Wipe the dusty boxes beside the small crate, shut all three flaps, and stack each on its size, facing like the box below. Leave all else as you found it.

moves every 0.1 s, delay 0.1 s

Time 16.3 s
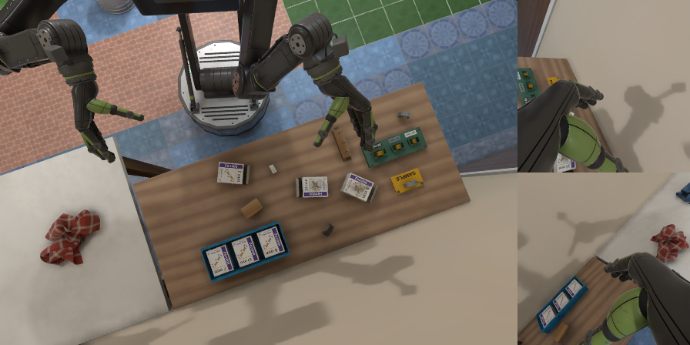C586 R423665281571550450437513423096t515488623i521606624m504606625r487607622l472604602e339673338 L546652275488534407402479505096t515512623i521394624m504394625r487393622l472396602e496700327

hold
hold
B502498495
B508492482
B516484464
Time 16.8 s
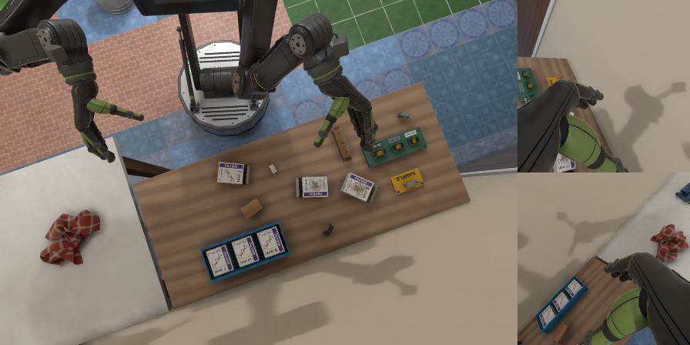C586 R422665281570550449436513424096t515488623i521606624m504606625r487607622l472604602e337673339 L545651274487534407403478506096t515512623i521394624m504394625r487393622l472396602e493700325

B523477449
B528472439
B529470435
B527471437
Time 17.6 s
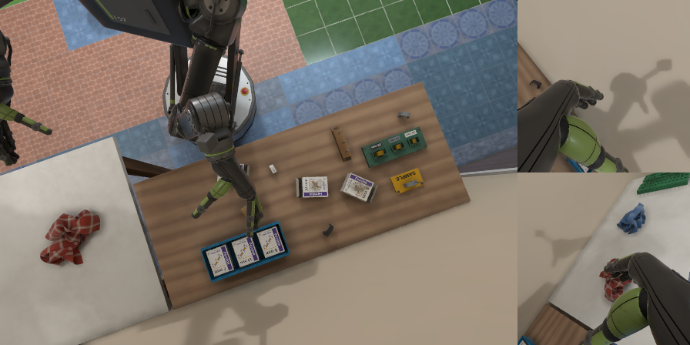C586 R363665278552550430416513447096t515488623i521606624m504606625r487607622l472604602e303673359 L478651233459534415409479535096t515512623i521394624m504394625r487393622l472396602e447700298

hold
hold
hold
hold
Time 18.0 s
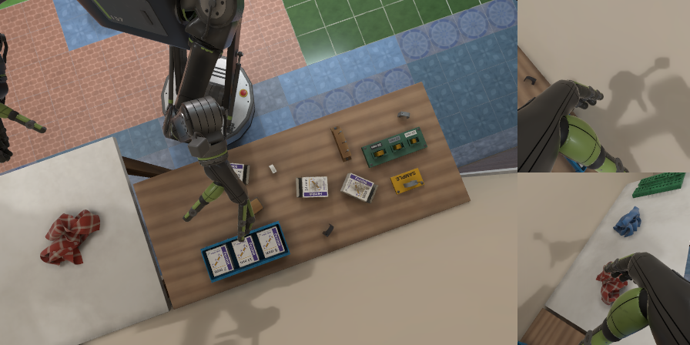C586 R365665279551550430416513448096t515488623i521606624m504606625r487607622l472604602e303673359 L479651233459533415409478536096t515512623i521394624m504394625r487393622l472396602e448700298

R497500500
hold
hold
hold
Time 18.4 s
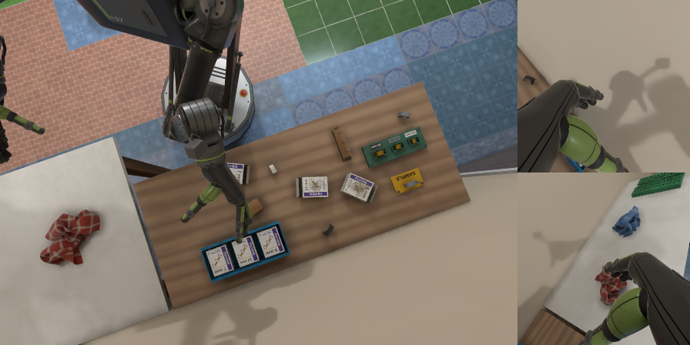C586 R363665278551550430416513448096t515488623i521606624m504606625r487607622l472604602e303673360 L477651232459534415409479536096t515512623i521394624m504394625r487393622l472396602e447700298

hold
hold
Lr500504501
Li501500500m501500500r500524499l501512505
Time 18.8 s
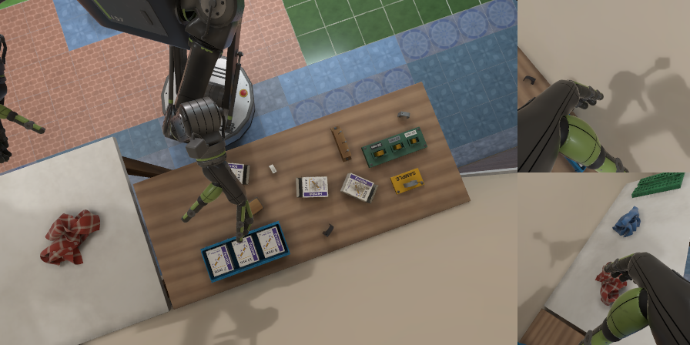C586 R363665278551550430416513448096t515488623i521606624m504606625r487607622l472604602e303673360 L478651232459534415409479536096t515512623i521394624m504394625r487393622l472396602e447700298

Li502500500m502500500r501558481l504543504
Li502500500r502559455l507562480
Lr502536451l505549456
Lr501510469l503521458
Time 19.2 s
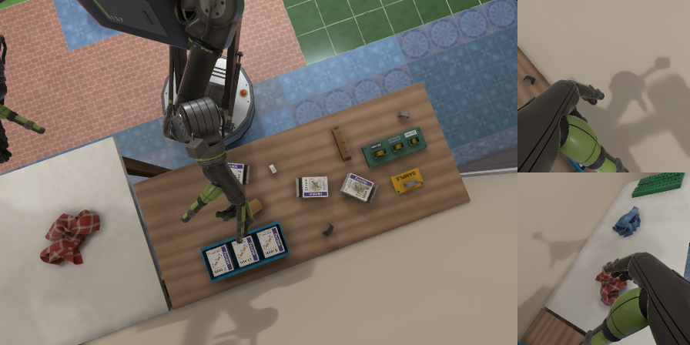C586 R363665278551550430416513448096t515488623i521606624m504606625r487607622l472604602e303673360 L478651232459534415409479536096t515512623i523394624m506394625r489457590l478453595e447700298

Ll500501477
Lr501500498l501500495
Lr501500498l501500498
L502502500500500499500l501500498
L504507497500501497500r500500498l500500498e508509502
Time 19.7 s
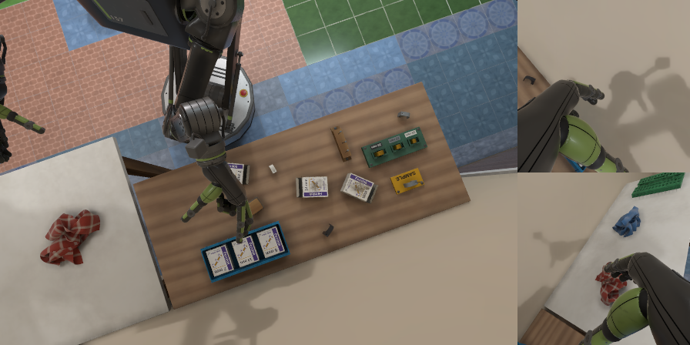C586 R363665278551550430416513448096t515488623i521606624m504606625r487607622l472604602e303673360 L478651232459534415409479536096t515512623i523394624m506394625r490460570l479462562e447700298

L507514494501502495500r500500498l500500499e515515504
L509522492502504493500r500500498l500499499e522521507
L511528490502505490500e529527510
L513535490503506489500e535531514
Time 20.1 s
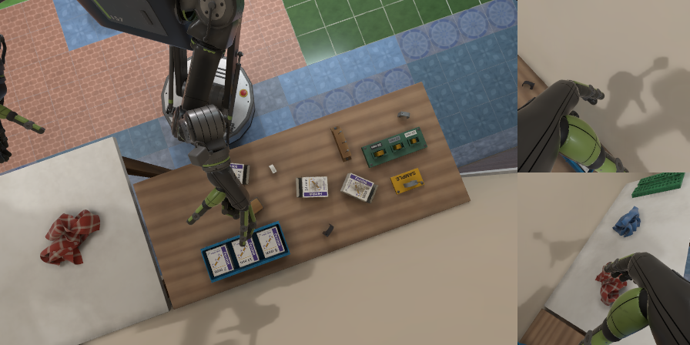C586 R363665278551550430416513448096t515488623i521606624m504606625r487607622l472604602e303673360 L480659229458539418409486539096t515512623i523394624m506394625r490461567l479461560e457709301

L514541492504508488500r500499499e541533520
L514546494504509487500e547533526
L514549497505511487500e551530530
L514551502506512488500e553525534
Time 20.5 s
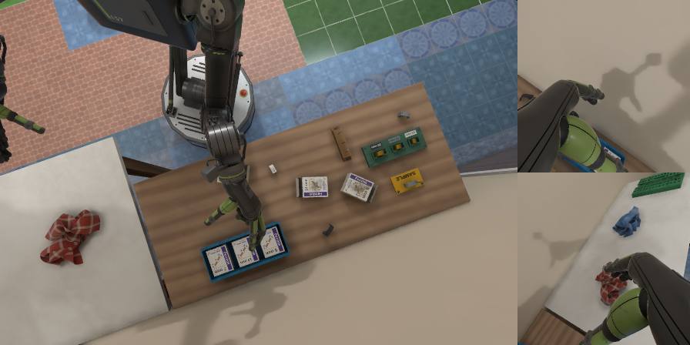C586 R364665278551550430416513448096t515488623i521606624m504606625r487607622l472604602e303673360 L485679225458552426413501550096t515512623i523394624m506394625r490460566l479461560e477723312

L514552507507513489500e554519537
L512552511508514490500e554513538
L511548514509514492500e551506537
L510545516509513493500e548500535
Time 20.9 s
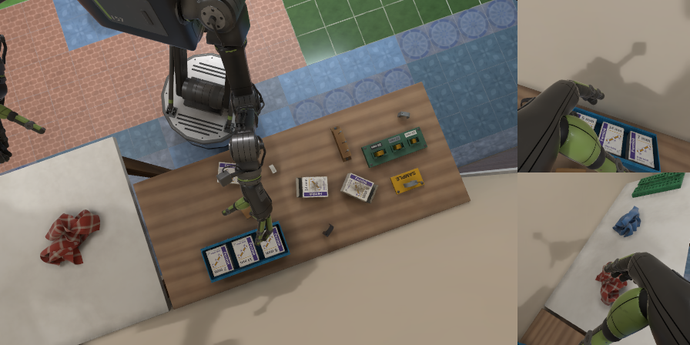C586 R364665278551550430416513448096t515488623i521606624m504606625r487607622l472604602e303673360 L491702229454567442426508567096t515512623i523394624m506394625r490460566l479461560e500729328

L509539518508512495500e544496532
L507533518508510497500e537493528
L506527517507508498500e531491523
L505521515506507498500e524491518
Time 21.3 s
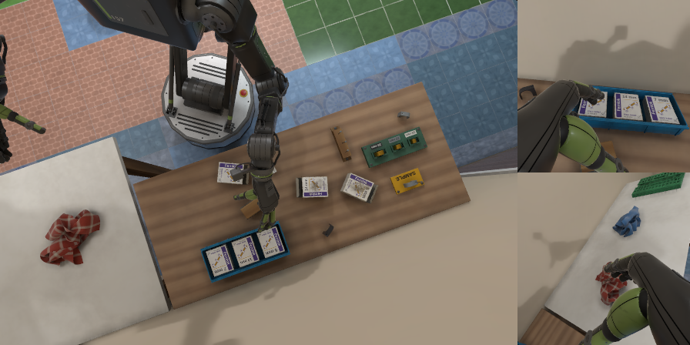C586 R364665278551550430416513448096t515488623i521606624m504606625r487607622l472604602e303673360 L494718236451576457437504578096t515512623i523394624m506394625r490460566l479461560e513728338

L503514511504505499500e517494512
L502507507502503499500e510496506
Le504498502
hold
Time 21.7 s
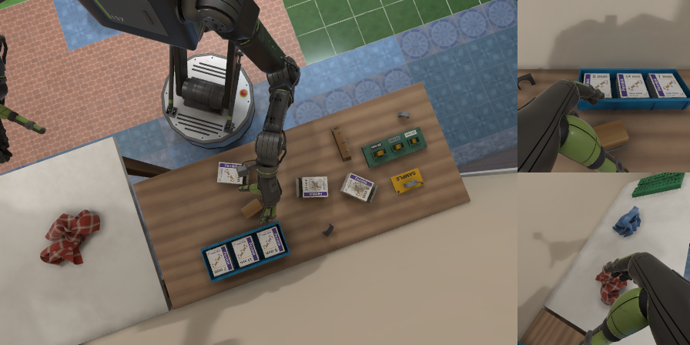C586 R364665278551550430416513448096t515488623i521606624m504606625r487607622l472604602e303673359 L495726241450580466444500583096t515512623i523394624m506394625r490460566l479461560e522725344

hold
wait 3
L500498502
hold
L500498502
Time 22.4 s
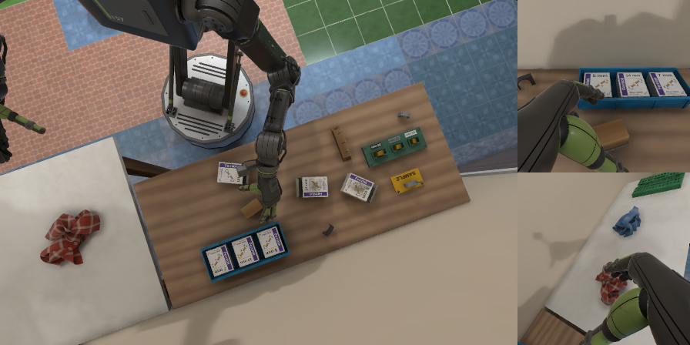C586 R364665278551550430416513448096t515488623i521606624m504606625r487607622l472604602e303673359 L495725241450580466444500583096t515512623i523394624m506394625r490460566l479461560e522725344

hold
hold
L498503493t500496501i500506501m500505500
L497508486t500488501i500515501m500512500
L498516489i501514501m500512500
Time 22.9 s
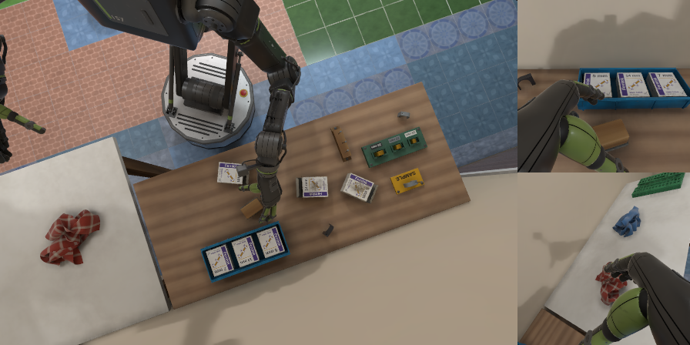C586 R364665278551550430416513448096t515488623i521606624m504606625r487607622l472604602e303673359 L495726240450580466444500583096t515511623i523396625m506395625r490460566l479461560e521725343

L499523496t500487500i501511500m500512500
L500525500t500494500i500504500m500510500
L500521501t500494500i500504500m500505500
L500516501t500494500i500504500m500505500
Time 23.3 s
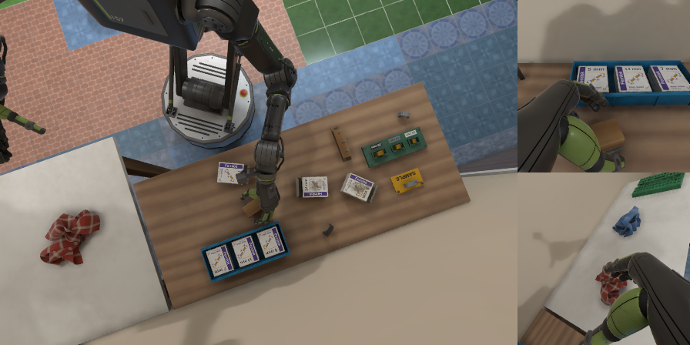C586 R364665278551550430416513448096t515488623i521606624m504606625r487607622l472604602e303673359 L495736237450580466444500583069t515496624i524412626m506412625r490460566l479461560e518727345

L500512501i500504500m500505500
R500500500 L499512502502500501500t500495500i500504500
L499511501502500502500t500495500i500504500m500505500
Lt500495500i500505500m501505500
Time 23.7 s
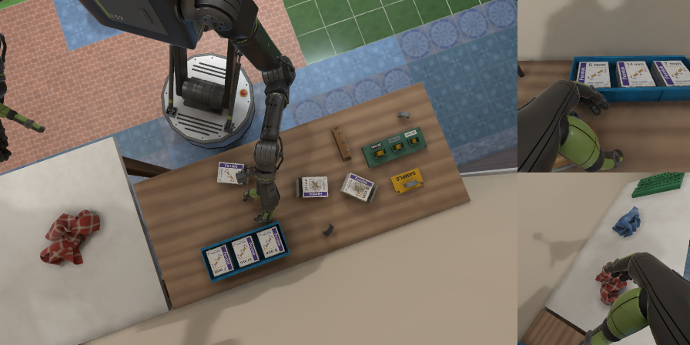C586 R363665279551550430416513448096t515488623i521606624m504606625r487607622l472604602e303673360 L495738237452581465444502583059t515491624i524417626m506417625r491460566l480461559e518727345

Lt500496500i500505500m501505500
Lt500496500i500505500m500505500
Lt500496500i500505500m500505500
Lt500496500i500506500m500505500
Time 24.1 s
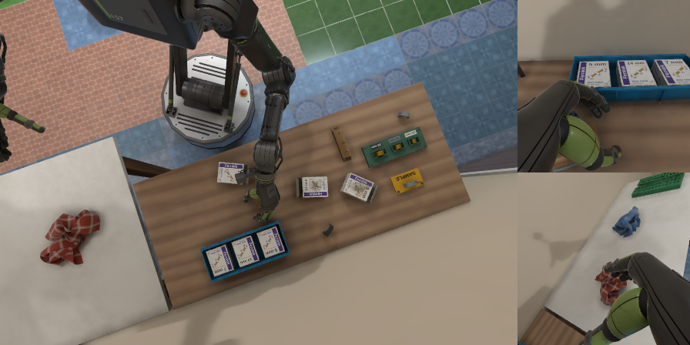C586 R363665279551550430416513448096t515488623i521606624m504606625r487607622l472604602e303673360 L495738237453581466444502583046t515484624i524423626m506424625r491460566l480461559e518727345

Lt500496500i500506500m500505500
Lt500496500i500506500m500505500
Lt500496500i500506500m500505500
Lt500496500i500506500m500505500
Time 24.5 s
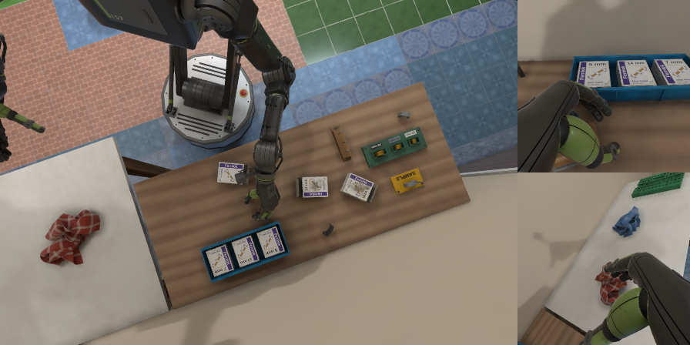C586 R363665279551550430416513448096t515488623i521606624m504606625r487607622l472604602e303673360 L495738237453581466444502583036t515480624i524430626m506429625r491460566l480461559e518727345

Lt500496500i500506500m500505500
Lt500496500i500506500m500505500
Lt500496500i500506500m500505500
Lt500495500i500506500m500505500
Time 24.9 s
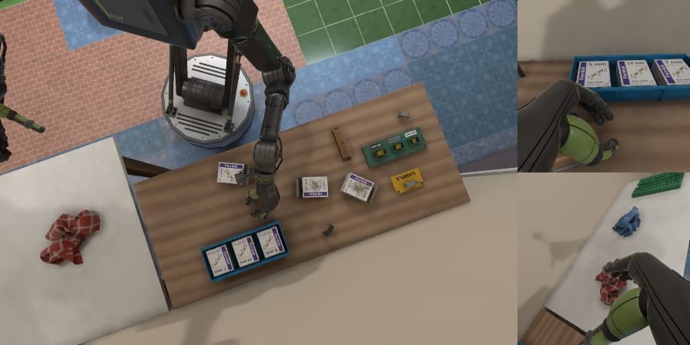C586 R363665279551550430416513448096t515488623i521606624m504606625r487607622l472604602e303673360 L495738237453581466444502583023t515475624i524438626m506437625r491460566l480461559e518727345

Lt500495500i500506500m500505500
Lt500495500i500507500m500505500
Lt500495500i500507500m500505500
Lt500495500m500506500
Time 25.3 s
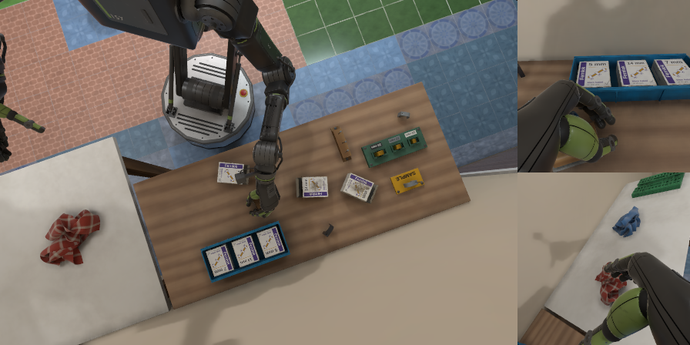C586 R363665279551550430416513448096t515488623i521606624m504606625r487607622l472604602e303673360 L495738237453581466444502583010t516469624i524446626m506443626r491460566l480461559e518727345

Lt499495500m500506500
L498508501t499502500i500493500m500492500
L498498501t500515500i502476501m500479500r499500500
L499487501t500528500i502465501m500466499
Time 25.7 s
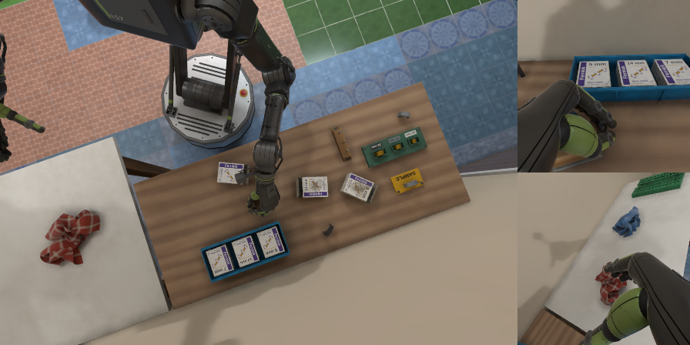C586 R363665279551550430416513448096t515488623i521606624m504606625r487607622l472604602e303673360 L495738237453581466444502583008t515467624i524446626m507442626r491460566l480461559e518727344

L504473502t500525500i500476500m500476500l499500501
L510465506i498484498m500485499
L519472513499501501500
L527484518500502501500l501500500
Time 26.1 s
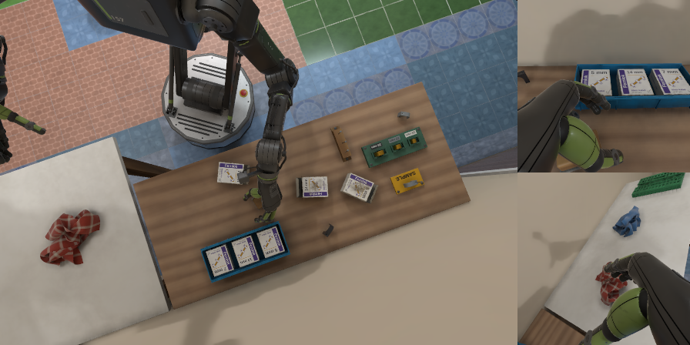C586 R364665278551550430416513448096t515488623i521606624m504606625r487607622l472604602e303673360 L498727238450580466444500583065t515494625i524415626m507413625r490460566l478461560e523724344

L527492517500502500500
L521495513t500502500i500497500m500498500
L511497507500501500500t500502500
hold
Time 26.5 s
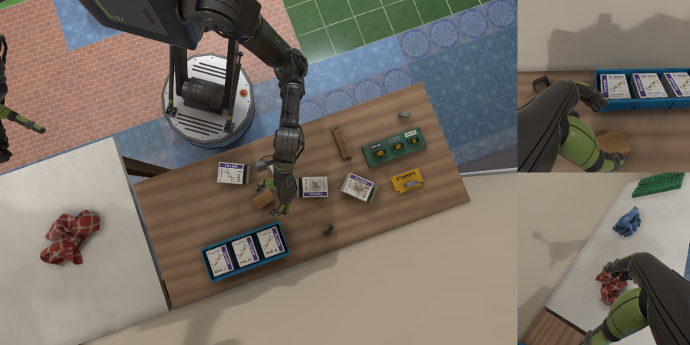C586 R364665278551550430416513448096t515488623i521606624m504606625r487607622l472604602e303673360 L508724245449580467446500584070t515496625i524410625m507411625r490460566l479461560e527721349

hold
hold
hold
L493505500t500496500i500505500m500505500
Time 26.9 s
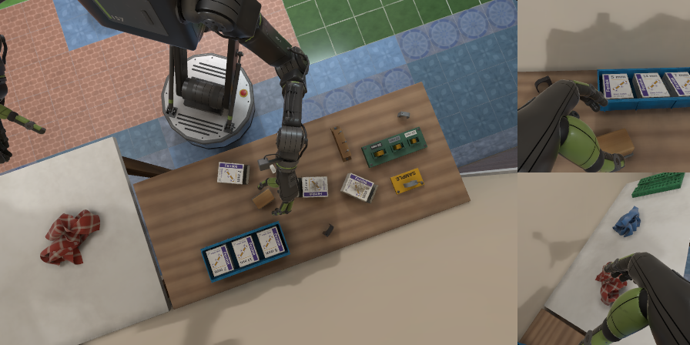C586 R364665278551550430416513448096t515488623i521606624m504606625r487607622l472604602e303673360 L508724245449580468446500584072t515497625i524409625m507410625r490460566l479461560e528721349

L488511499500501500500
L490519499t500496500
L496524500t500495500i500503500m500503500r500500499l500500499
L498525502t500501500i500501500m499500500r501500500
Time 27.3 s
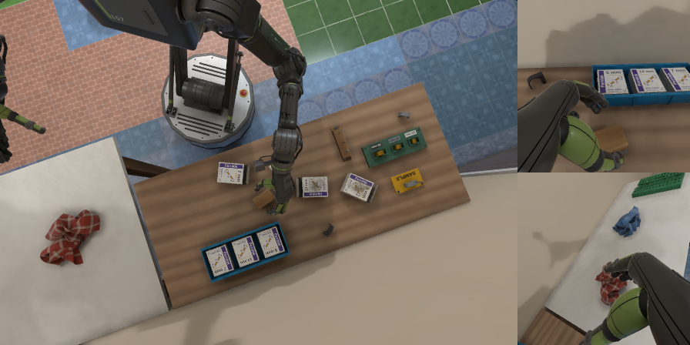C586 R364665278551550430416513448096t515488623i521606624m504606625r487607622l472604602e303673360 L505731244449580469447499585063t515493625i524414625m507415625r490460566l479461560e524724351

L500522502t500495500i500504500m500503500r500500499
L500517501t500496500i500505500m500505500r500500501l500500501
L500512501i500505500
L500505501t500496500i500505500m500505500
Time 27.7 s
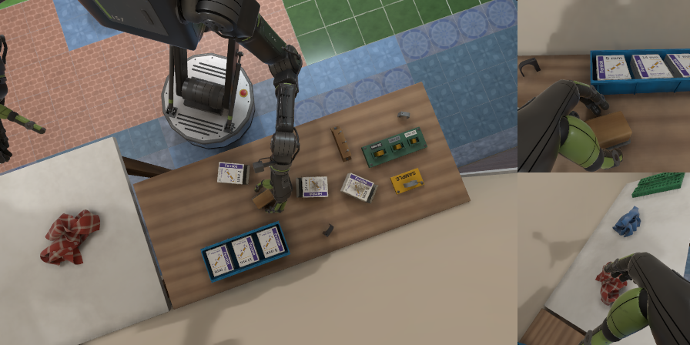C586 R364665278551550430416513448096t515488623i521606624m504606625r487607622l472604602e303673360 L504740244449580469447500585054t515488625i524419625m506419625r490460566l478461560e522726354

Lt500496500i500505500m500505500
Lt500496500i500505500m500505500r500500499
Lt500496500i500505500m500505500
Lt500496500i500505500m500505500
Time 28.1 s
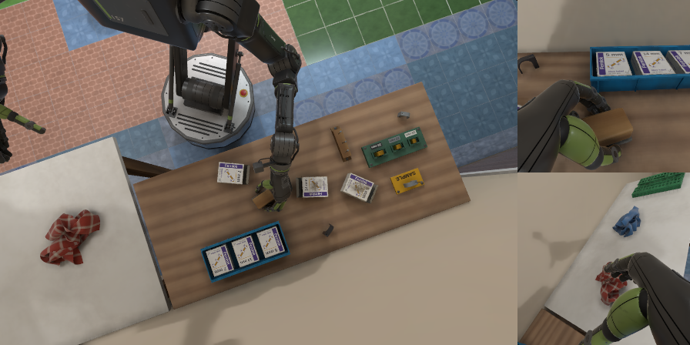C586 R364665278551550430416513448096t515488623i521606624m504606625r487607622l472604602e303673360 L504741244449580468447500585044t515484625i524425625m506425625r490460566l478461560e522726354

Lt500496500i500505500m500505500
Lt500495500i500505500m500505500
Lt500497500i500501500m500501500
Lt501485497i499505499m500505498r500500498l501500498
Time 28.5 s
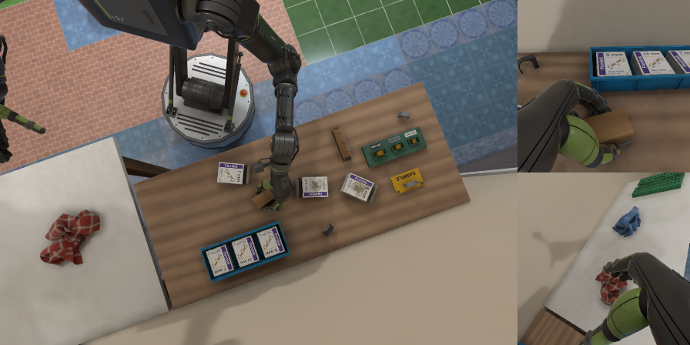C586 R364665278551550430416513448096t515488623i521606624m504606625r487607622l472604602e303673360 L504741244449580468447500585037t515482625i524430626m506429626r490460566l478461560e522726354

Lt502475493i499510497m499510496r500500497
L500497500t503471491i498514496m499513495r500500497l501500497
L500487500r500500497
L500474501t502472492i498516496m500515495r500500497l501500497e510493494
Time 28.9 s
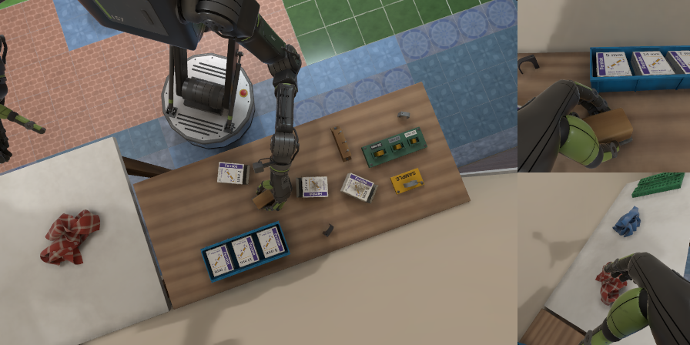C586 R364665278551550430416513448096t515488623i521606624m504606625r487607622l472604602e303673360 L504740244449580469447499585034t515478624i523429625m506429625r490460563l479461557e522726354

L502463502499499500500r500500497
L505458503499497500500r500500497l500500498
L513464507500491500500r500499497l500500498
L520474511500485500500
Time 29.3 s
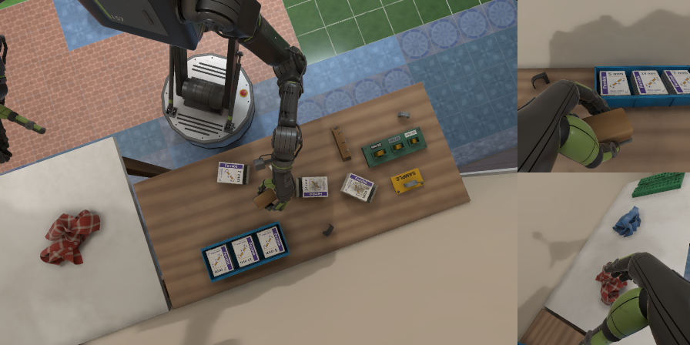C586 R364665278551550430416513448096t515488623i521606624m504606625r487607622l472604602e303673360 L507723245451580465441500581034t515479624i523430625m507430625r490460559l479460554e526722350

L524485513500482500500r500499498l500499498
L525491513500482500500
L524495513500482500500
L524496512501482500500r499499499l500499499
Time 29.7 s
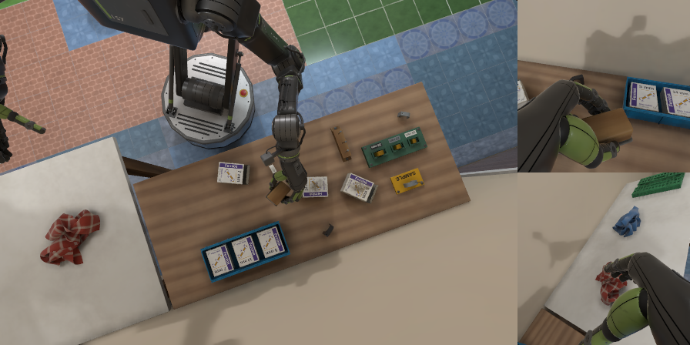C586 R364665278551550430416513448096t515488623i521606624m504606625r487607622l472604602e303673360 L517719249461579454424500565034t515479624i523430625m507430625r490459557l479460552e525723352

L524497512501482500500
L524499512500482500500
L524500512500482499500r500498499l500499499
L523501512500482499500
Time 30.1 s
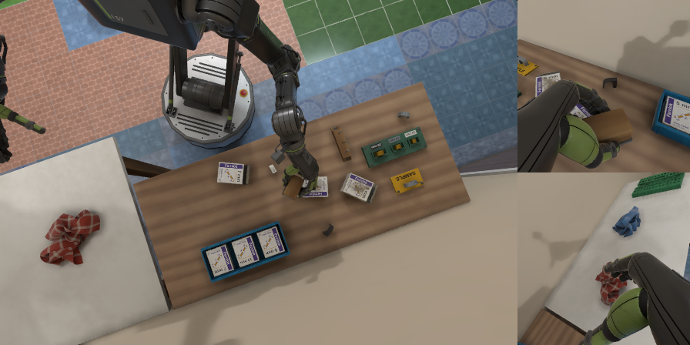C586 R364665278551550430416513448096t515488623i521606624m504606625r487607622l472604602e303673360 L529719254474580445409499542034t515479624i523430625m507430625r490458556l478459552e522726353

L523502512500482500500e496503502
L524504512500482500500
L524506512500482500500
L522507511500483500500
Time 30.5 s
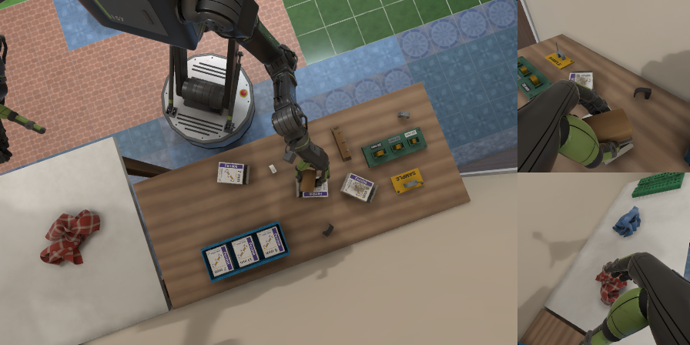C586 R364665278551550430416513448096t515488623i521606624m504606625r487607622l472604602e303673360 L541721259492580440401499512034t515479624i523430625m507430625r490457556l478458551e518728354

L517510508501487500500
L511512505501492500500
L505508503500496499500
hold
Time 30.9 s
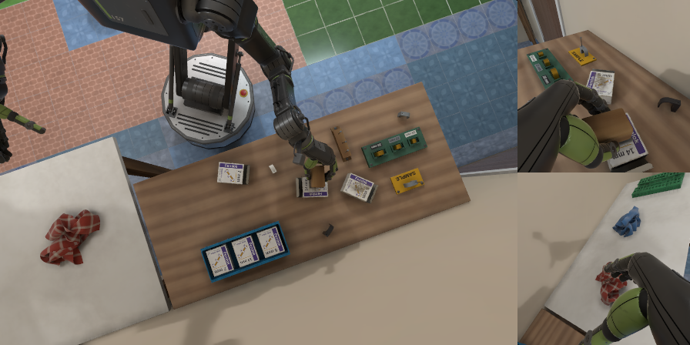C586 R364665278551550430416513448096t515488623i521606624m504606625r487607622l472604602e303673360 L547725262501580440400500498034t515479624i523430625m507430625r490457556l478458551e515729355

L500499501
hold
L501499500
L504503493
L508507485
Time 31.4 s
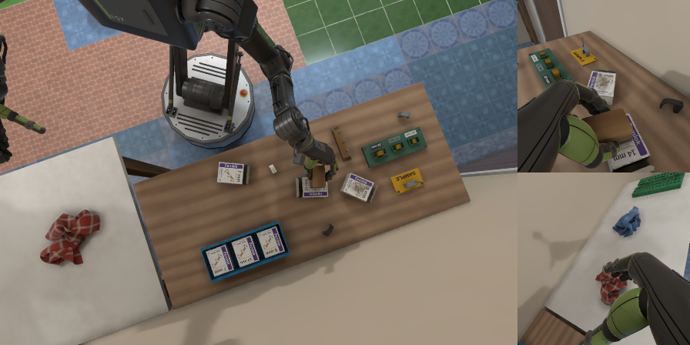C586 R364665278551550430416513448096t515488623i521606624m504606625r487607622l472604602e303673360 L547726261501580440400500498034t515479624i523430625m507430625r490457556l478458551e515729355

L509511483
L508514486e503498494
L505513493
L500510499
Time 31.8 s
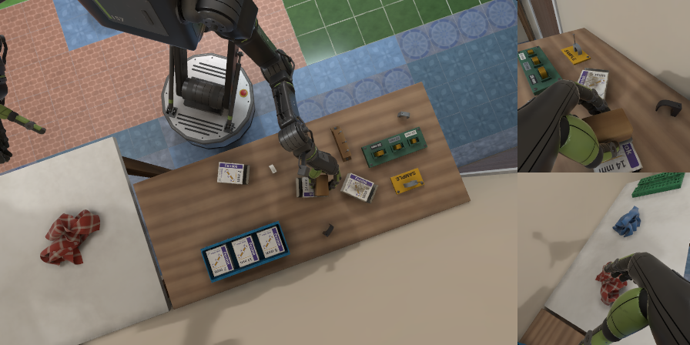C586 R364665278551550430416513448096t515488623i521606624m504606625r487607622l472604602e303673360 L551732254501580440400500499034t515479624i523430625m507430625r490457556l478458551e516729351

L491505501
L483501501
L479501500500500501500
L482501500
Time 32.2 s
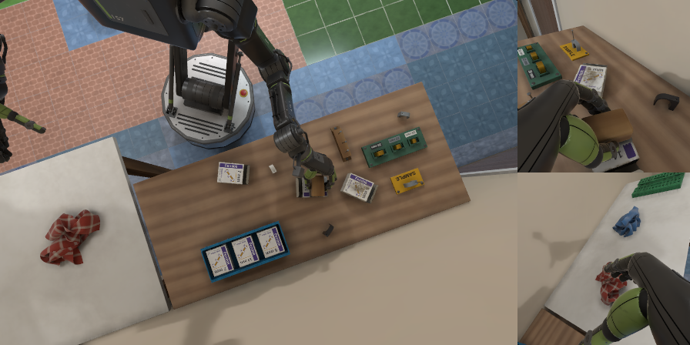C586 R364665278551550430416513448096t515488623i521606624m504606625r487607622l472604602e303673360 L546733254501580439400500498034t515479624i523430625m507429625r490457556l478458551e513730351

L495501500
L510501501
L519501501
L518501502e510495502
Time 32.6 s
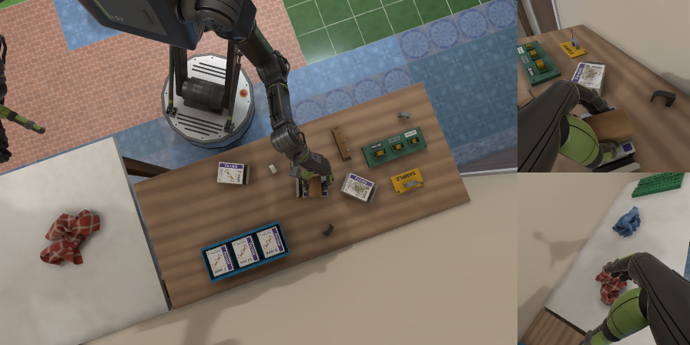C586 R363665278551550430416513448096t515488623i521606624m504606625r487607622l472604602e303673360 L546733254501580439400500499034t515479624i523430625m507430625r490457556l478458551e513730351

L505501501
L489501501
L480501500
L481501500
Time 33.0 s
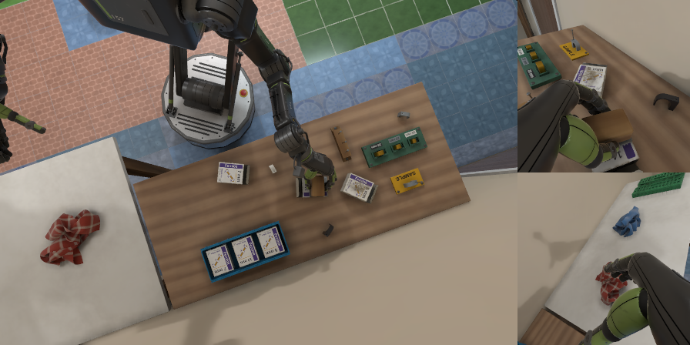C586 R364665278551550430416513448096t515488623i521606624m504606625r487607622l472604602e303673360 L547733254501580439400500498034t515479624i523430625m507430625r490457556l478458551e514730352

L495501500
L511501501
L519501502
L518501502
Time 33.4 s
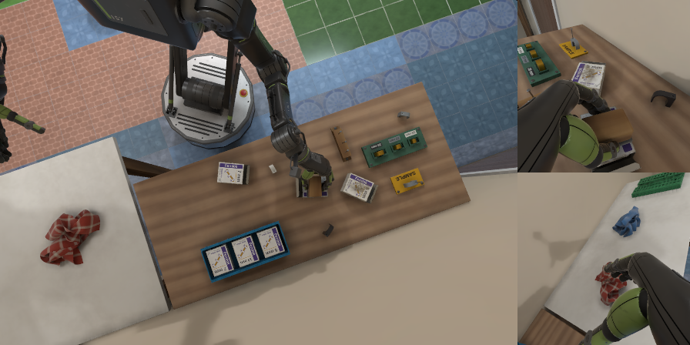C586 R363665278551550430416513448096t515488623i521606624m504606625r487607622l472604602e303673360 L547733254501580440400500499034t515479624i523430625m507430625r490457556l478458551e513730351

L504501501e504498501
L489501500e499501500
L481501500
L482501500
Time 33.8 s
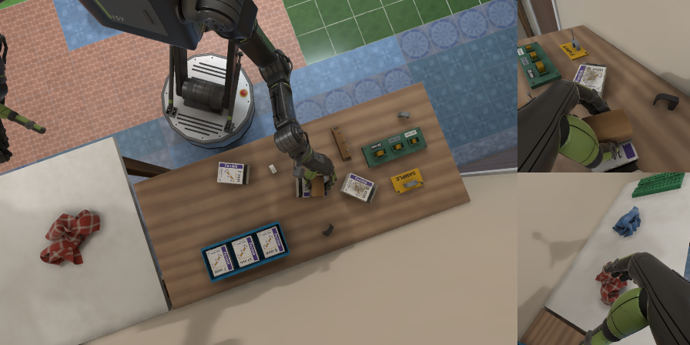C586 R364665278551550430416513448096t515488623i521606624m504606625r487607622l472604602e303673360 L546733254501580439400500498034t515479624i523430625m507430625r490457556l478458551e513730351

L495501501
L510501501
L519501501
L518501502
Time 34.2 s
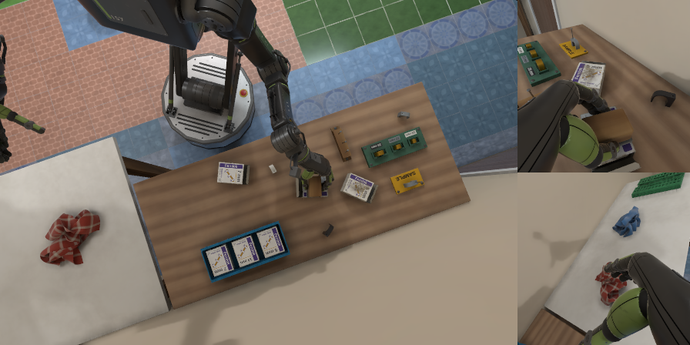C586 R363665278551550430416513448096t515488623i521606624m504606625r487607622l472604602e303673360 L548733254501580440400500499034t515479624i523430625m507430625r490457556l478458551e514730351

L504501501
L489501501
L481501500t504471492i499515496m498515495
L481501500e495502500
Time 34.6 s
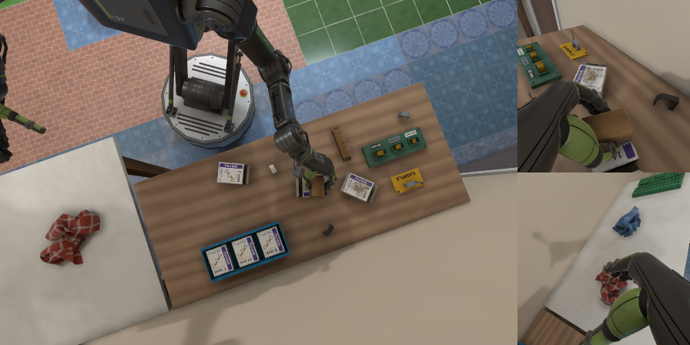C586 R364665278551550430416513448096t515488623i521606624m504606625r487607622l472604602e303673360 L547733254501580439400500498034t515479624i523430625m507430625r490457556l478458551e514730351

L495501500
L511501501
L519501502
L519501502
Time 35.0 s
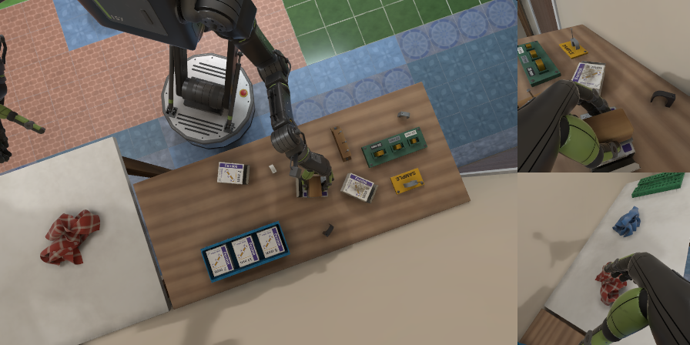C586 R363665278551550430416513448096t515488623i521606624m504606625r487607622l472604602e303673360 L548733254501580439400500499034t516480625i524430625m506431625r490457556l478458551e514730351

L512501501
L505501501
hold
hold
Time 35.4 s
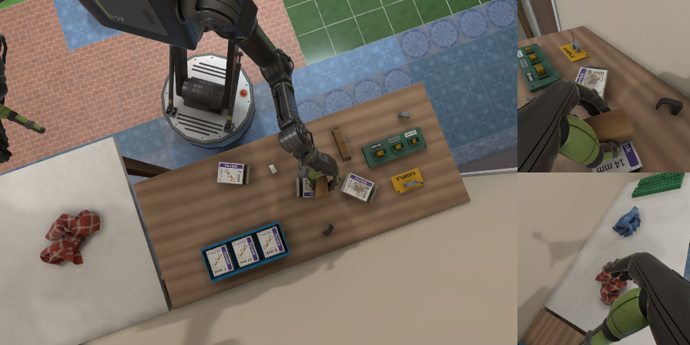C586 R364665278551550430416513448096t515488623i521606624m504606625r487607622l472604602e303673360 L551733254501580439400500499034t516480625i524430625m506431625r490457556l478458551e515729351

L501489501t501470491m500513495
L505476502501501500500
L519469504500507500500
L533471506500513501500e530482507
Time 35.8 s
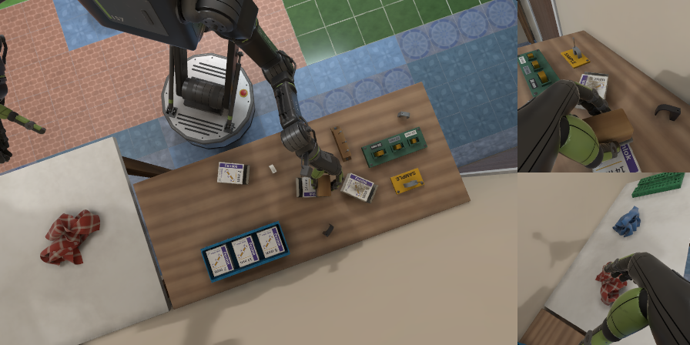C586 R364665278551550430416513448096t515488623i521606624m504606625r487607622l472604602e303673360 L554725255498580440400500503034t515480624i524430625m507430625r490457556l478458551e520727350

L545479509500516500500e533480514
L550489510499518500500e529480517
L551499510499518500500e525480516
L549505509499517500500
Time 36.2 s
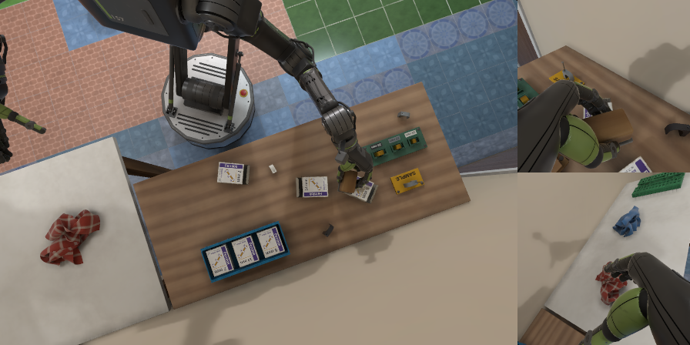C586 R364665278551550430416513448096t515488623i521606624m504606625r487607622l472604602e303673360 L572720258484580442403499525034t515480624i524430625m507430625r490457556l478458551e530720354

L537511508499513500500
L523513506499508499500
L510509503
hold
